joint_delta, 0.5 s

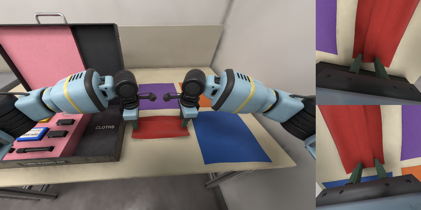R joints 114 30 -83 100 84 -93 -24, 513 -116 20, 0 1 -100, 100 6 0, 36. L joints 115 29 -84 102 84 -93 -13, 501 100 24, 1 -1 -100, -100 -7 0, 36. Torso joints 339. Base. Head 0 45. Camera 218 0 422, 71 0 -71, 0 -100 0

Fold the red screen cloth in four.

R510496505498507487506507 L508500507501509491501507 B500500500
